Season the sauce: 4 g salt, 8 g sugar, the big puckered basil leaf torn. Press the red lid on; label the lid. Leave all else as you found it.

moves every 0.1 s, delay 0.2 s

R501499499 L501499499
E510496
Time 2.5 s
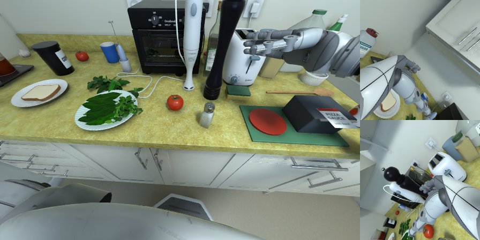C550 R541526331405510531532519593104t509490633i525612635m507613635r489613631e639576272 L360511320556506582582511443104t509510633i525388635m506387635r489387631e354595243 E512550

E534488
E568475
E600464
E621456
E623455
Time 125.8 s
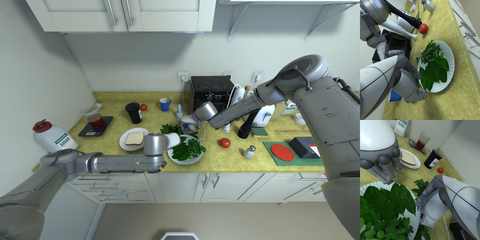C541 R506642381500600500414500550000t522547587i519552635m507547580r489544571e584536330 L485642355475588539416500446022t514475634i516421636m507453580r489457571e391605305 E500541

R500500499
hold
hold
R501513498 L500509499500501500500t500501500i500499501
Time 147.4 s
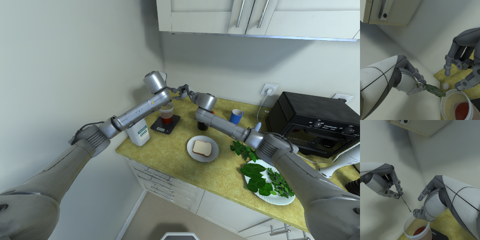C541 R490596418416547528512466593014t515529634i517572635m507547580r489544572e587599317 L470586422485585551489550414000t517457635i524446636m507452568r488453560e411592323 E500541

Lt502484495
Lt502484495
Lt502484495
Lt502484494
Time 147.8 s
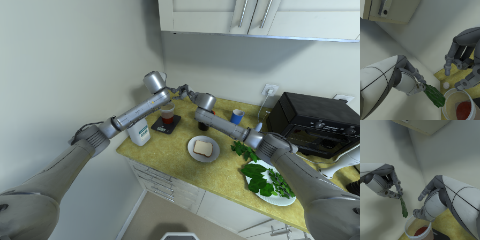C541 R490596418416547528512466593014t515529634i517572635m507547580r489544572e589599316 L471587422486585551489550414000t517457635i524446636m507452568r488453560e413592323 E500541

Lt502485494
Lt502485494
Lt502484495
Lt502484495
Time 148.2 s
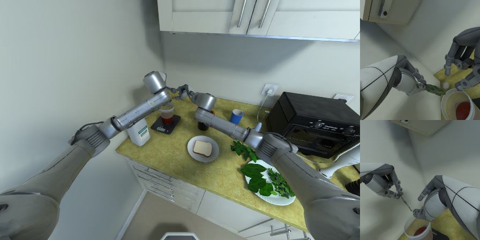C541 R490596418416547528512466593014t515529634i517572635m507547580r489544572e589599316 L471587422486585551489550414000t517458635i524446635m507452568r488453560e413592323 E500541

Lt502484495
Lt502485495
Lt502485495
Lt502485495
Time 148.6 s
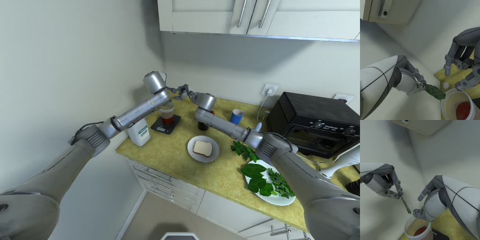C541 R490596418416547528512466593014t515529634i517572635m507547580r489544572e589599317 L471587422486585551489550414000t517457635i524446636m507452568r488453560e413592323 E500541

Lt502485495
Lt502485495
Lt502485495
Lt502485495
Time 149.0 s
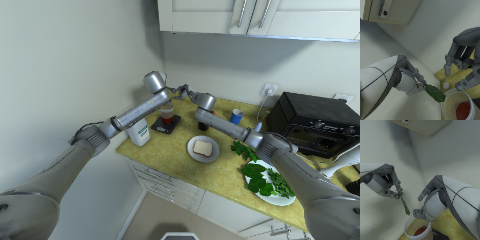C541 R490596418416547528512466593014t515529634i517572635m507547580r489544572e589599316 L471587422486585551489550414000t517457635i524446636m507452568r488453560e413592323 E500541

Lt502485495
Lt502485495
Lt502485495
Lt502485495
